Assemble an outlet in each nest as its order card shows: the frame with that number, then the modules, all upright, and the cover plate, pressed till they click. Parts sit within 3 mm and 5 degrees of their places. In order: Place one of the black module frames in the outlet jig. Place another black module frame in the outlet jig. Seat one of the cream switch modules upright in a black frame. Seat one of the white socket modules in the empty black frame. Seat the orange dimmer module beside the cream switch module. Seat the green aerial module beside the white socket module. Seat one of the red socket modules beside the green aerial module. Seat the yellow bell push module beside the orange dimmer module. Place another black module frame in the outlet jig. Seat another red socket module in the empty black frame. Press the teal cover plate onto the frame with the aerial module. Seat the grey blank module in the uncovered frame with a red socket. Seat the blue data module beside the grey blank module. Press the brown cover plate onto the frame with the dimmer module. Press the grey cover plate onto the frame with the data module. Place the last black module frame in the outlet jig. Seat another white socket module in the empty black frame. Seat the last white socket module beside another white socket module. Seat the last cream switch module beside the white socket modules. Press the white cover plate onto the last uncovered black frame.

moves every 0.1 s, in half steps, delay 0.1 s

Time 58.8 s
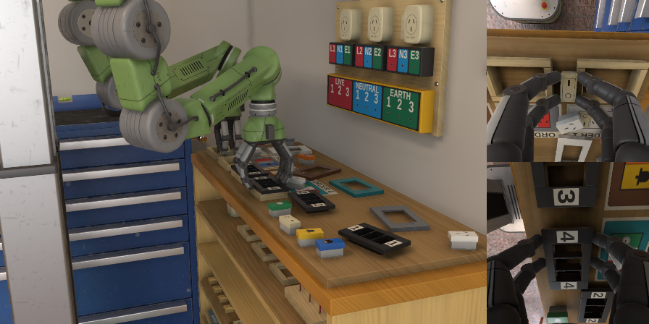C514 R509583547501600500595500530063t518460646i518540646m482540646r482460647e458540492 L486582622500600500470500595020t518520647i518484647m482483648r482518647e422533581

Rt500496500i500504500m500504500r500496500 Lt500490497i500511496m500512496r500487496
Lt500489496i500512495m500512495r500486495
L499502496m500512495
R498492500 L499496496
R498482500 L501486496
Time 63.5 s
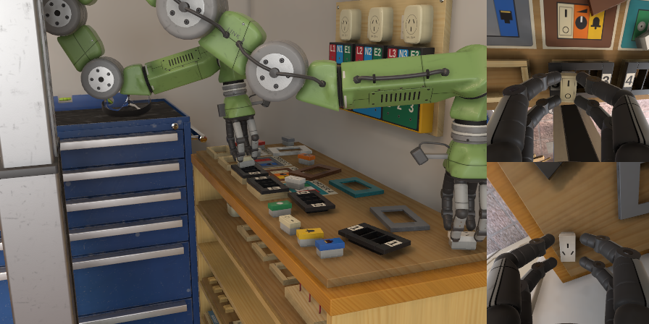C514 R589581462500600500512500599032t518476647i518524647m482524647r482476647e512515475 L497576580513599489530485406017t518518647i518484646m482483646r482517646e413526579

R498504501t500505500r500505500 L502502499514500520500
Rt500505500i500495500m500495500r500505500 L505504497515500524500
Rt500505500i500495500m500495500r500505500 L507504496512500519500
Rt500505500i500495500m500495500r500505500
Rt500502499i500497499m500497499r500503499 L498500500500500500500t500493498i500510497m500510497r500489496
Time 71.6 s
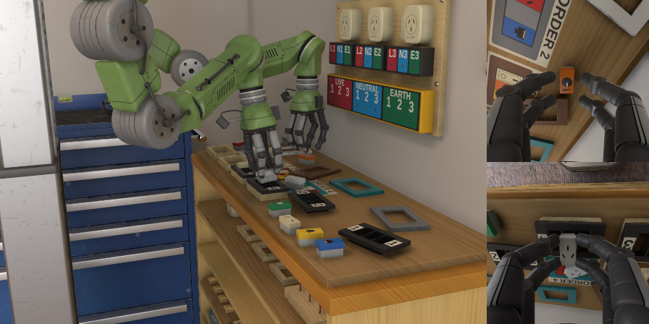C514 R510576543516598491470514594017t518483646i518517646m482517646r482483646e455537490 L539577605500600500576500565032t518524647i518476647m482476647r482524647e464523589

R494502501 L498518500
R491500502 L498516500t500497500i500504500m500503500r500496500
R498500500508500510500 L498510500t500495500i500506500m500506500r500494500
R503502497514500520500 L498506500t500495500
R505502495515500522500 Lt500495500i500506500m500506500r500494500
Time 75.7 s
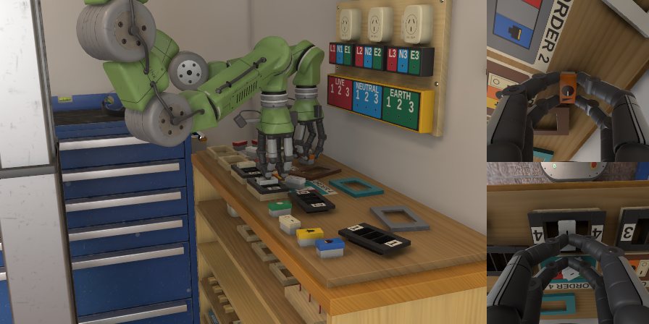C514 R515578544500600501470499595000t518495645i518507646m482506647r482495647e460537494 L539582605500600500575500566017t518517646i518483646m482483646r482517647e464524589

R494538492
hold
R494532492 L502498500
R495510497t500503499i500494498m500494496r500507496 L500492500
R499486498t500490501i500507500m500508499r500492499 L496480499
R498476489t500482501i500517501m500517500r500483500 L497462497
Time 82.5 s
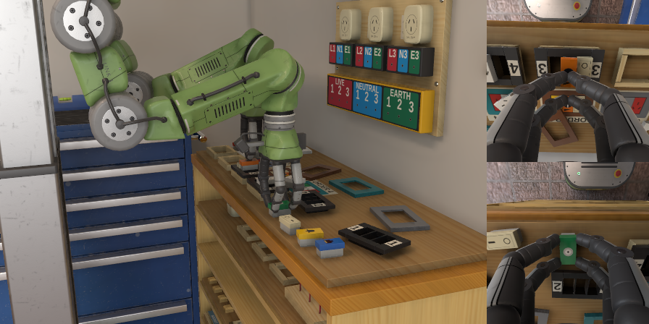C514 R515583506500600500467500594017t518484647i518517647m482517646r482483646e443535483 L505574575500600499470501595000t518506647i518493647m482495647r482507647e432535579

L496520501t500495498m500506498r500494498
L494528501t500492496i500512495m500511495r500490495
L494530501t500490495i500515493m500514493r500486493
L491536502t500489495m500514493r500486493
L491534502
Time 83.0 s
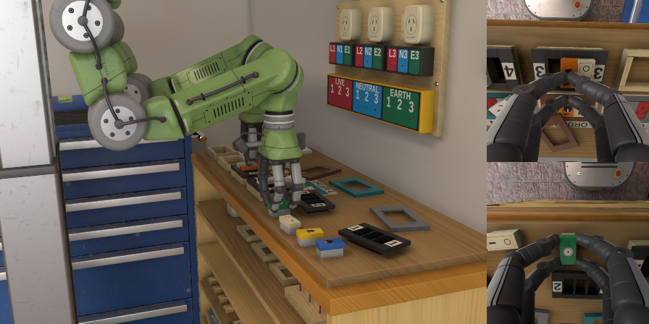C514 R515582506500600500467500594017t518484647i518517647m482517646r482483646e443535483 L505577575500600499470501595000t519505646i518494646m482495647r482507646e431537579

L489538502502500500500t500490496
hold
L491538502
hold
hold
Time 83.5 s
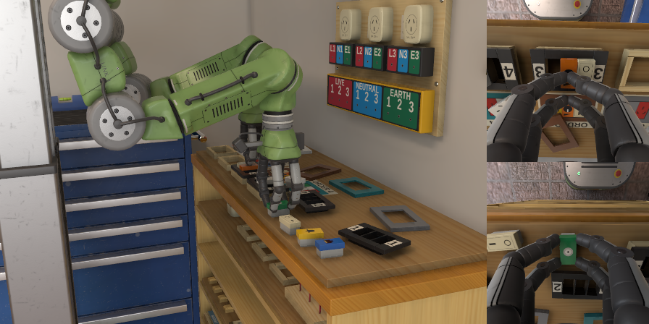C514 R515582506501600500467500594017t518484647i518517647m482517646r482483646e443535483 L505578575500600499470501595000t518505645i518493646m482495647r482507646e431537579

R504492501 L494510501t500493497i500512495m500511494r500489494
R504480501 L498486501t500503500i500501499m500499498r500500498
R502462500 L498476510500498498500t500515501i500488501m500486500r500512500
R498446501 L496474524500496498500t500518501i500483501m500482501r500516501
R492446508 L489480547500490498500m500484501
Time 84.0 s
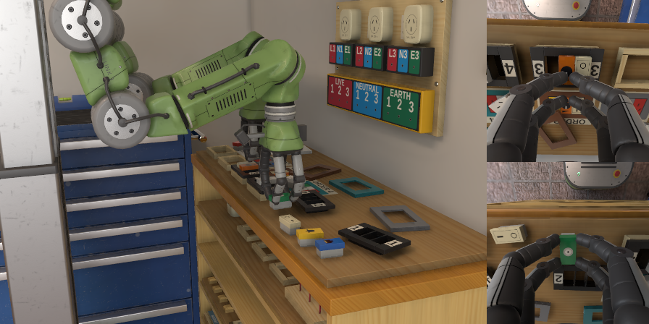C514 R516577506500600500467500594017t518484647i518517647m482517646r482483646e444535483 L505575576500600500469500595007t518513646i518489646m482490646r482511646e431536579

R491456520499500498500 L485482570500486498500
R490474541497500495500 L483490595500480500500e491488510
R489490563495500495500 L482498615500476500500
R486498583494502492500 L484500626500474500500
R480500600494502490500 L481502629502474500500
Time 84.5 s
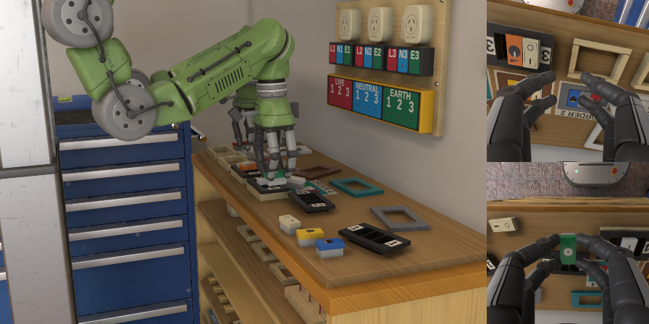C514 R513569516504600497467504594017t518484647i518517647m482517646r482483646e447532483 L501572600500600499453501588031t518523647i518477647m482477647r482523647e430534582

R478502608494502490500 L481500629502474500500
R476506605494502490500 L479500629502474500500
R478510591496502491500 L479498627502474500500
R482512574498502491500 L481498621502474500500
R488512549 L485498603504478501500
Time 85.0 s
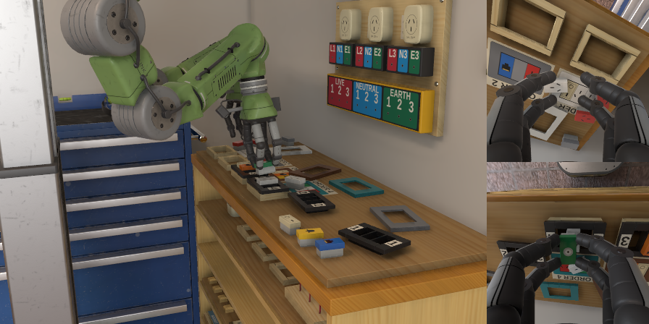C514 R508571543513599490470513594017t518484647i518517647m482517646r482483646e455533490 L496572634500600498434501575031t518523647i518477647m482477647r482523647e436533590

R493510527500500498500 L488500583504484501500
R496504509 L491500555502488500500
L494498532502492499500
R499500496 L497496512
L498498501
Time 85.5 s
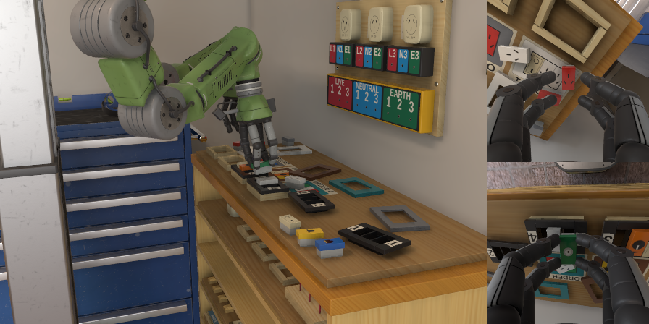C514 R507572549515598490470514594017t518484647i518517647m482517646r482483646e457534494 L494573651500600499425501566031t518523647i518477647m482477647r482523647e441531599

hold
hold
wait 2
L499498496
R499498496
hold
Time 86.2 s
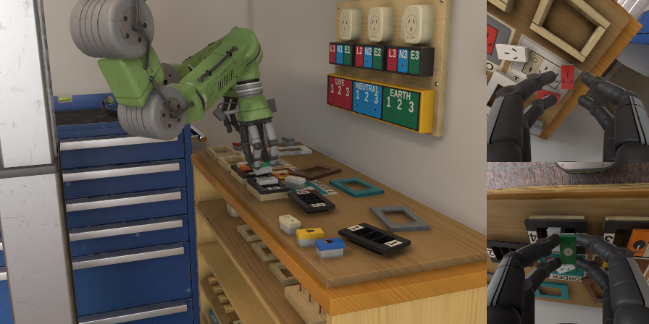C514 R507572548515598490470514594017t518484647i518517647m482517646r482483646e457534494 L494573651500600500425500566031t518523647i518477647m482477647r482523647e440531599

L500498498
hold
hold
R498508500500500498500e500514500 L499508498e501514502
R500516500t500509497i500486495m500487495r500512495 L499516498
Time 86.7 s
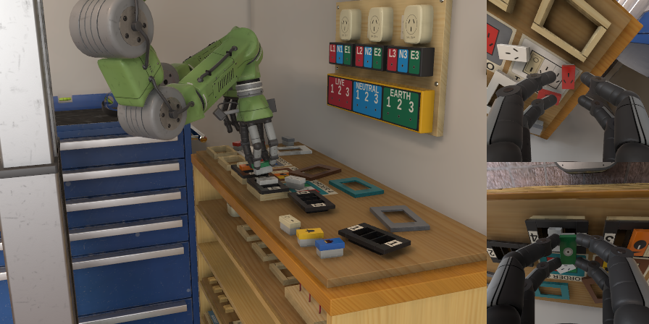C514 R508572548515598490470514594017t518484647i518517647m482517646r482483646e457534494 L494573651500600500425500566031t518523647i518477647m482477647r482523647e441531599

R501516496500500498500 L499520498
R503512497 L500518500
R501510496 L498522500
R499506498 L499522498
R496504501 L497520497
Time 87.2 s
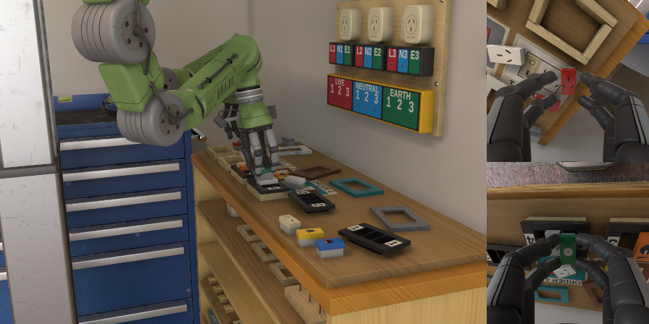C514 R508576548516598490471514594017t518484647i518517647m482517646r482483646e456537493 L494578651500600500425500566031t518523647i518477647m482477647r482523647e440534599

R494502501501500502500 L499514498500502500500t500496500i500504500m500503500r500496500
R497502497508500510500 L499510498t500494500i500506500m500505500r500494500
R503502495514500520500 Lt500494500m500505500
R508502494515500522500 L499500498t500494500i500506500m500505500r500494500
R508502494514500520500 Lt500494500i500506500m500505500r500494500
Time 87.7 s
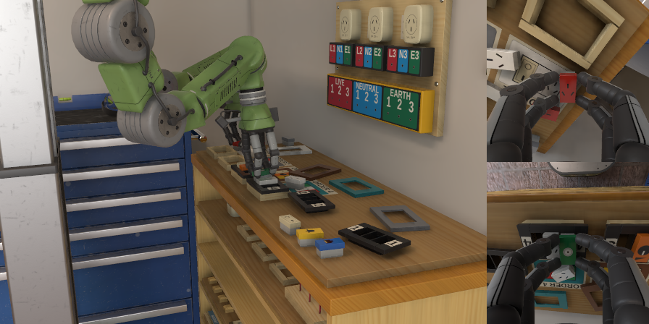C514 R508577548509599495470507595017t518484647i518517647m482517646r482483646e457537493 L494582651500600500426500567021t518518647i518481647m482481647r482518647e440535598

R503502495 Lt500498499i500504499m500502499r500497499
R501502496500500500500t500507497i500489496m500490496r500509496 L498500500t500495497i500509496m500508497r500492496
Rt500502499i500496499m500497499r500503499 Lt500491496i500514494m500513495r500488495
Rt500499500i500501500m500501500r500499500 Lt500490496i500515494m500514495r500486495
Rt500498500i500501500m500501500r500499500 Lr500487495
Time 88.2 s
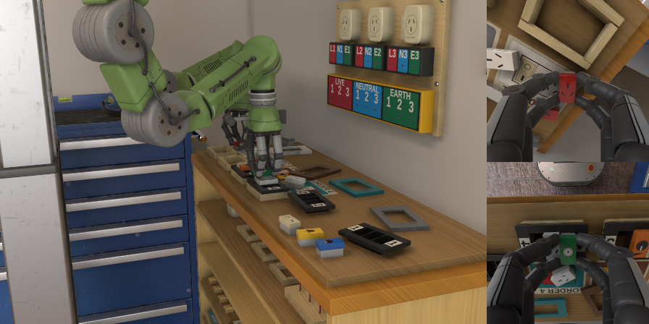C514 R509577548501600501469500595018t518484647i518518647m482517646r482483646e458537493 L494582651500600500426500567018t518517647i518483647m482482646r482516647e440535598

Rt500498500i500502500m500502500r500498500 Li500514495
R499502498t500497500i500502500m500502500r500498500
Rt500495501i500503500m500503500r500497500
Rr500498500
Rt500494501m500501500r500499500
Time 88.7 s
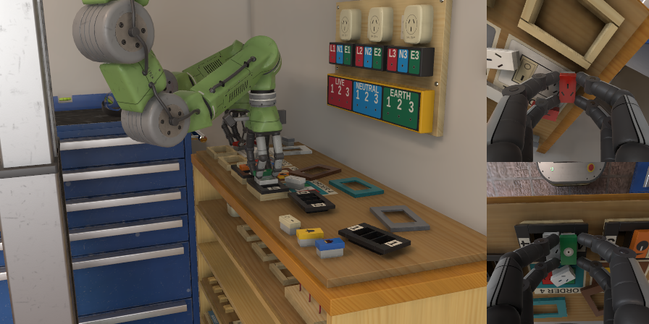C514 R509578548501600501469500595023t519482646i518521647m482520646r482480646e458537493 L494582651500600500426500567017t518516647i518483647m482483646r482516647e440535598

Rm500499500
Rt500495501m500499500r500501500
Rt500496501
hold
R499500496t500496502
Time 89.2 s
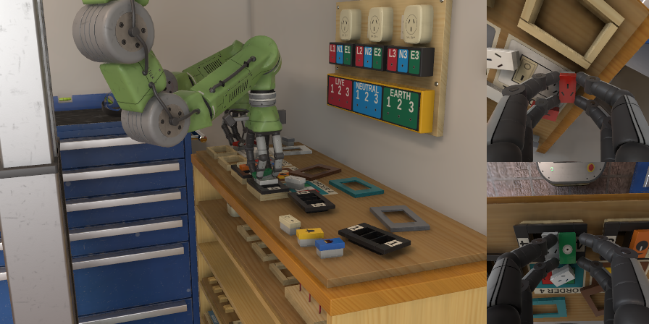C514 R509578548501600500469500595027t519479646i518522647m482521646r482480646e458537493 L494582651500600500426500567017t518516647i518483647m482483646r482516647e440535598

R501488496
R500478498t500501500i500496499m500498500r500501500
R502480499t500508499i500493499m500496500r500504500
R504488499r500504501
R508494502t500506500i500495500m500496501
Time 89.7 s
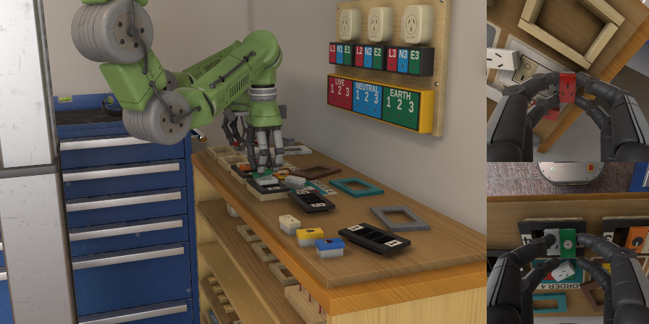C514 R509574548501600500469500595024t519479647i518520647m482519646r482481646e459536494 L494582651500600500426500567017t518516647i518483647m482483646r482516647e440535598

R510496502t500506500i500495500m500496500r500504500
R508498502t500506500i500496500m500495500r500505500
R508498502t500506500i500495500m500494500r500506500
R508498500500500502500t500506500i500495500m500495500r500505500
R508500500t500506500i500495500m500495500r500505500
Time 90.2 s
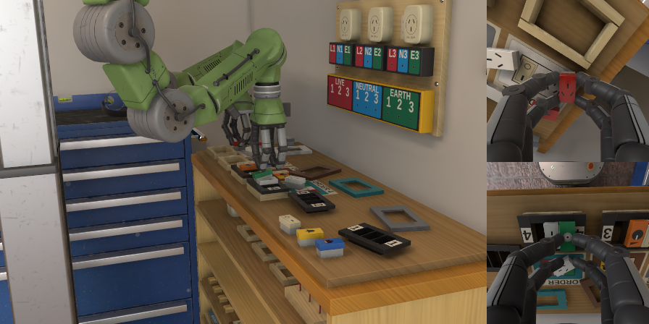C514 R512574549501600500469500595007t519489647i518512646m482513647r482487647e461536495 L494582651500600500426500567017t518516647i518483647m482483646r482516647e440535598

R504502501t500505500i500495500m500494500r500506500
R500504498i500495500m500495500r500505500
R499508498t500503499i500496499m500496499r500504499
R499512498t500505497i500493497m500494497r500506497
R497520497t500507497i500490496m500491496r500509496
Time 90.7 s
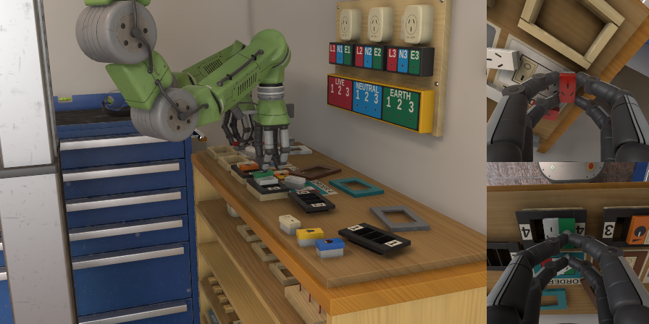C514 R513575549500600500469500595000t518494647i518508647m482507647r482493647e462536496 L494582651500600500426500567017t518516647i518483647m482483646r482516647e440535598

R495530495t500511495i500485493m500486493r500514493
R495532495
R494538492
R494534492
R492538492
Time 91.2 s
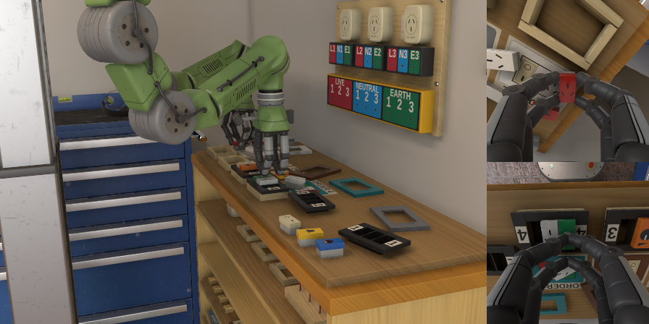C514 R513578549500600501469499595000t518496646i518507646m482506646r482494646e461537496 L493582651500600500426500567017t518516647i518483647m482483646r482516647e440535598

R492538492
hold
R492538492t500509497
hold
R494534492i500486495m500488494r500512494 L502498500
R495510495t500503498i500493497m500494496r500506496 L502490500
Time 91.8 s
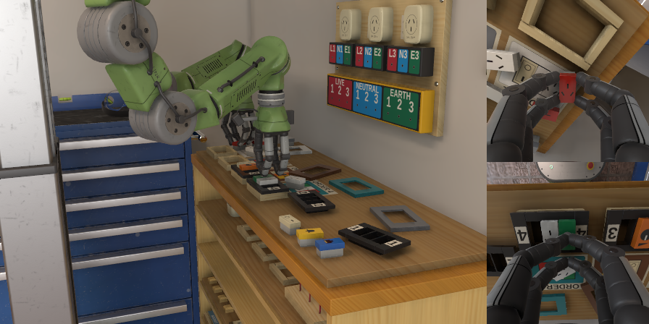C514 R513578549500600501469499595000t518496645i518507645m482506646r482494646e462537496 L493582651500600500426500567017t518516647i518483647m482483646r482516647e440535598

R497486495t500491501i500505500m500507499r500493499 L502480500
R501476488t500483501i500514501m500515500r500485500 L502462500
R502474474501502496500t500484501i500515501m500515501r500485501 L499446496
R503480447500504498500i500511501 L496442483
R509484422500506498500e475484467 L499450469502504500500e502492499
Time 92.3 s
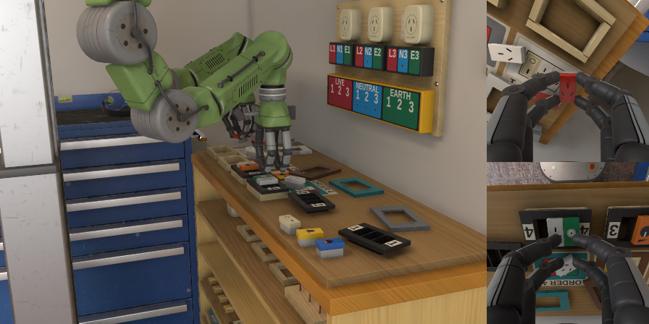C514 R514575547500600500470500595019t518482647i518517646m482517646r482484646e461536495 L494575652500600500425500567017t518516647i518483647m482483646r482516647e441533599

R515490397500506500500 L506470444502508500500
R520496377500508500500 L514486419502510499500
R522500367500508500500r500499500 L516498393504514499500
R521500363498508500500 L519498373506516499500
R519502363498508500500 L520500361504518499500
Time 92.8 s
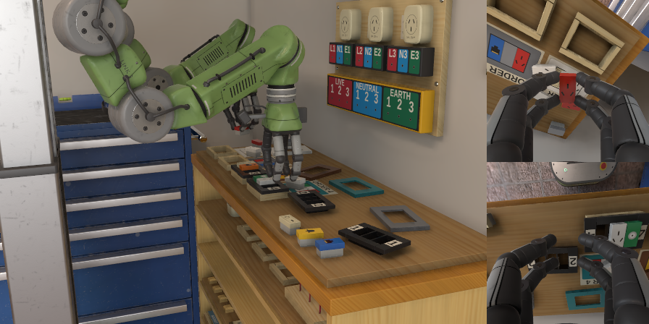C514 R518572519500600501476499597027t518478647i518522647m482521646r482479646e452533486 L496568634501600503431499572017t518516647i518483647m482483646r482516647e437534591

R521500363498508500500 L521500357504520499500
R521500365496508499500 L521500357504520499500
R521500371496508499500 L521500355504518499500
R517502389498508500500 L523500355504518499500
R514500411498506500500 L523500355504520499500
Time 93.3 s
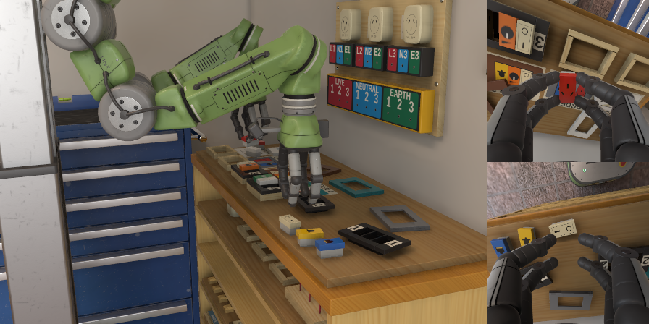C514 R523572483500600501483499599027t518478647i518522647m482521646r482478646e450532486 L502568596503600509444494583017t518516647i518483647m482483646r482516646e430536581

R509502438 L521500355504520499500
R505500462496502499500 L521500357504518499500
R502498482 L520502359504518499500
L519506365502518499500
R498500501 L516512384502516500500
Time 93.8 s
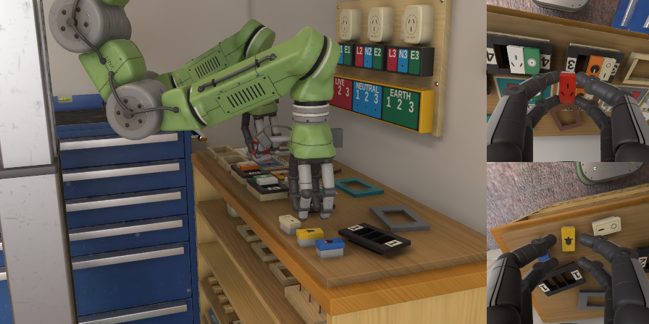C514 R526573468500600500486500599027t518478647i518522647m482521646r482478646e454531485 L508568558505599515459488591017t518516647i518483647m482483646r482516646e438535574

L512516408502512500500
L509514436500508500500
L505510462500506500500
L502504484
hold
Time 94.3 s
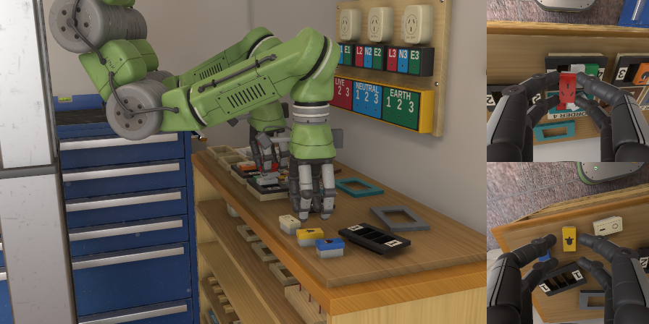C514 R526573468500600500486500599027t518478647i518522647m482521646r482478646e453531485 L512572536506598517469485594017t518516647i518483647m482483646r482516646e445534564

L498498501
hold
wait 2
R498498501
R497498503 L497498503
hold
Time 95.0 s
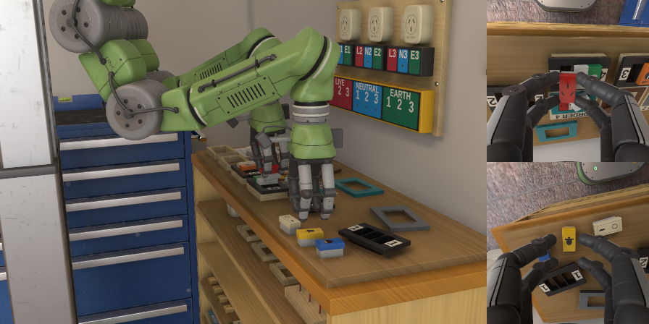C514 R526573468500600500486500599027t518478647i518522647m482521646r482478646e453531485 L512572535506598517469486594017t518516647i518483647m482483646r482516646e446534564

hold
hold
L496508501499498498500
L496518501499498496500
L498518501
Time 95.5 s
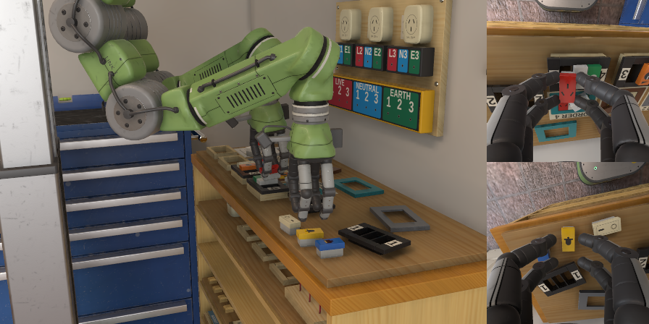C514 R526573468500600500486500599027t518478647i518522647m482521646r482478646e453531485 L512573536507598517469486594017t518516647i518483647m482483646r482516646e445534564

L499514504
L499510504
L498506501
L497502497
L495502497498500500500
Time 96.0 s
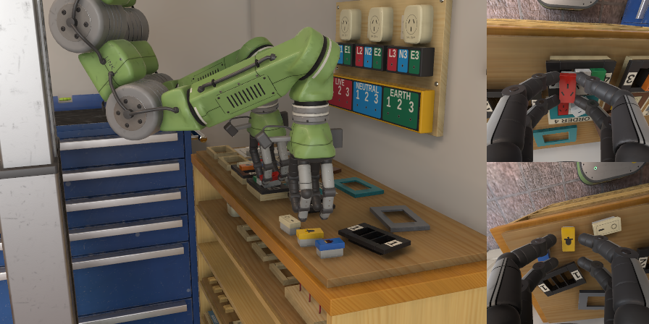C514 R526573468500600500486500599027t518478647i518522647m482521646r482478646e453531485 L512577536508598517468487594017t518516647i518483647m482483646r482516646e444536565

L496502501489500503500
L499502506477500509500
L500502510473500510500
L500500510477500509500
L499500506
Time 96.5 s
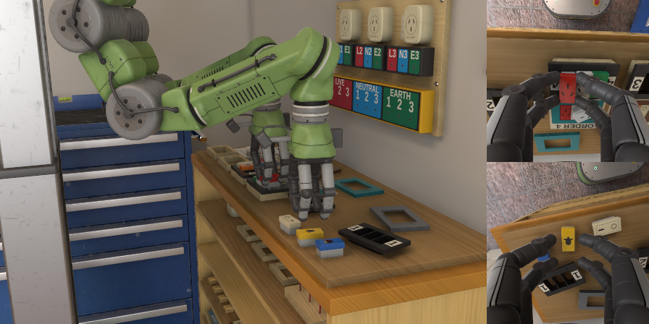C514 R526573468500600500486500599027t518478647i518522647m482521646r482478646e453531485 L512577536503600503469498595017t518516647i518483647m482483646r482516646e444536568

L499500504500500500500t500493498i500511496m500510496r500490497
L498500501t500498499i500504499m500504499r500497499
Lt500501500i500499500m500499500r500501500
Lt500501500i500499500m500499500r500501500
Lt500502500i500498500m500498500r500502500
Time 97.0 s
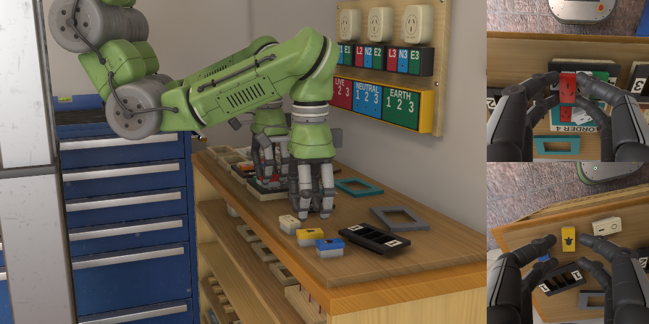C514 R526573468500600500486500599027t518478647i518522647m482521646r482478646e453531485 L512577537501600500469501595019t518517647i518482647m482482647r482517647e444536569

Lt500503500i500498500m500498500r500502500
Lt500504500i500497500m500497500r500503500
Lr500504500
Lt500503500i500499500m500499500
Lt500503500m500501500r500503500
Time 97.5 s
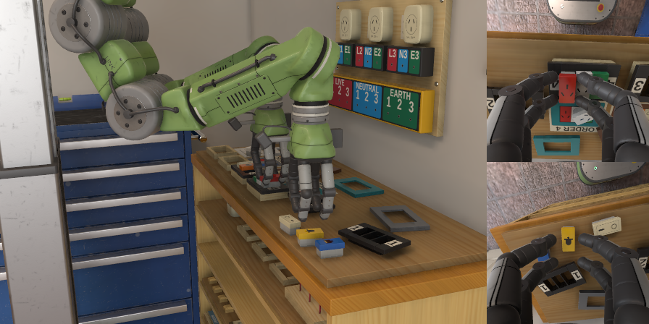C514 R526573468500600500486500599027t518478647i518522647m482521646r482478646e453531485 L512577537501600500469501595025t518520646i518479647m482478647r482519646e444536569

hold
hold
hold
L500486502t500500501
L500474502t500499501i500504500m500503500r500499501
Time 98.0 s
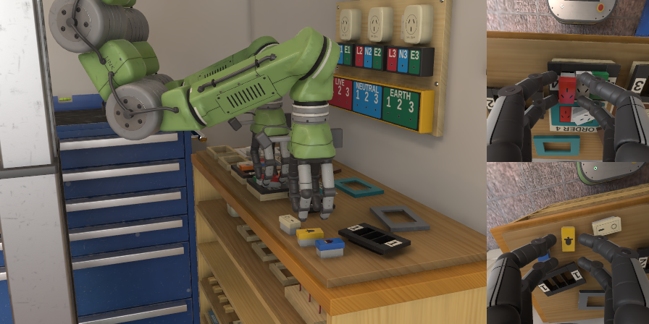C514 R526573468500600500486500599027t518478647i518522647m482521646r482478646e453531485 L512577537501600500469500595028t518523646i518478647m482479647r482522646e444536569

L501478502t500496500i500506499m500505500r500496500
L505488503t500494500i500506500m500505500r500495500
L507494504t500494500i500506500m500505500r500494500
L507496504t500495500i500505500m500505500r500495500
L507498504500502502500t500495500i500506500m500505500r500495500
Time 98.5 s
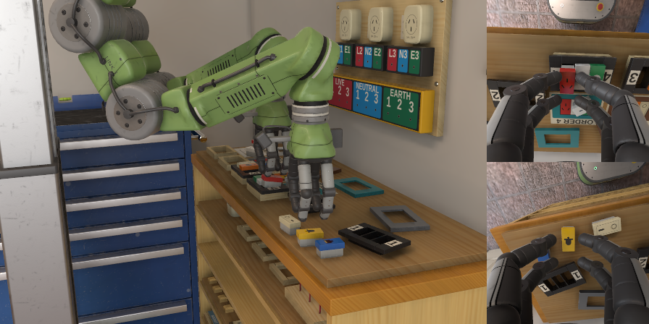C514 R526573468500600500486500599027t518478647i518522647m482521646r482478646e453531485 L514573537501600500469501595015t518516647i518485647m482485647r482517647e446535568

L507498504t500495500i500506500m500505500r500495500
L507498504t500495500i500506500m500505500r500495500
L507500504t500495500i500506500m500505500r500495500
L503502503t500495500i500505500m500505500r500495500
L500504502t500495500m500505500r500495500
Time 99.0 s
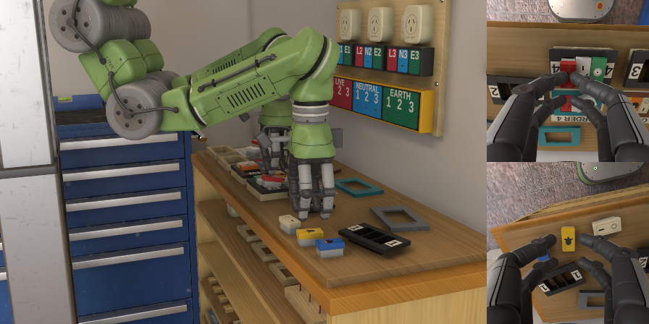C514 R526573468500600500486500599027t518478647i518522647m482521646r482478646e453531485 L516573538500600500469500595000t518509647i518493647m482492647r482510647e448534568

L498508501t500499499i500503499m500502499r500499499
L498512501t500495498i500508496m500507497r500493497
L496520501t500491496i500513494m500512494r500488494
L495528503t500489495i500515493m500514493r500485493
L493532504r500486494
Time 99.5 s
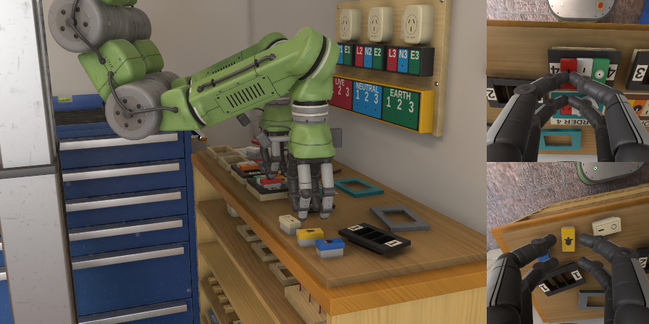C514 R526573468500600500486500599027t518478647i518522647m482521646r482478646e453531485 L516576538500600499469501595000t518507647i518496646m482495646r482507646e448535568

L490536506
L490538506
L490536506i500514494
Lt500490497
L490536506
